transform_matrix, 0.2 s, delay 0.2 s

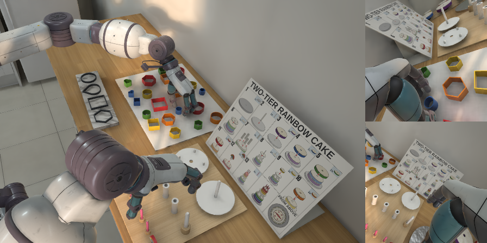R 518 -584 1127, 0 0 -100, 100 0 0, 119, tips 21 -14 152, 30 130 154, 6 130 155. L 865 -143 896, 2 -4 -100, -31 95 -4, 42, tips 21 -27 153, 34 -89 155, 9 -89 154. Base. Camera 339 -887 1711, 42 58 -70, 84 -54 6
right matrix: 0.000 1.000 0.001 0.518 1.000 0.000 0.000 -0.584 0.000 0.001 -1.000 1.127; gripper: 0.119; thumb: 0.021 -0.014 0.152; index: 0.030 0.130 0.154; middle: 0.006 0.130 0.155
left matrix: -0.951 -0.309 0.016 0.865 -0.310 0.950 -0.036 -0.143 -0.004 -0.039 -0.999 0.896; gripper: 0.042; thumb: 0.021 -0.027 0.153; index: 0.034 -0.089 0.155; middle: 0.009 -0.089 0.154
base: 0.000 0.000 0.000

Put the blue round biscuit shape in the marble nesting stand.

right matrix: 0.000 1.000 0.002 0.518 1.000 0.000 0.000 -0.584 0.000 0.002 -1.000 1.127
left matrix: -0.951 -0.310 0.015 0.865 -0.310 0.950 -0.036 -0.143 -0.003 -0.039 -0.999 0.896; gripper: 0.031; thumb: 0.021 -0.034 0.153; index: 0.034 -0.082 0.155; middle: 0.009 -0.082 0.154
